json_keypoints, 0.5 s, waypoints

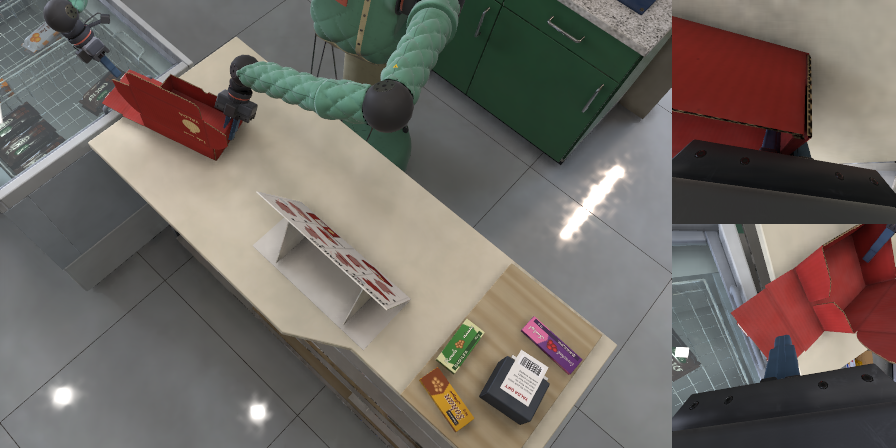R 689 -503 102, -7 53 -85, 23 83 50, 0. L 655 -130 31, 54 -1 -84, -9 99 -7, 9. Base. Camera 1377 580 1499, -39 -18 -90, -51 86 5
{"right": {"points": [697.1, -566.2, 203.6, 686.6, -511.0, 97.1, 691.2, -494.4, 107.1]}, "left": {"points": [590.5, -128.2, 132.7, 653.5, -115.6, 30.4, 656.1, -144.4, 32.5]}, "base": [0.0, 0.0, 0.000]}

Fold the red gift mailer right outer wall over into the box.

{"right": {"points": [703.4, -628.7, 116.8, 691.3, -551.2, 25.5, 699.4, -537.8, 37.9]}, "left": {"points": [590.0, -125.3, 131.9, 653.7, -119.8, 29.9, 655.5, -140.0, 32.0]}, "base": [0.0, 0.0, -0.001]}
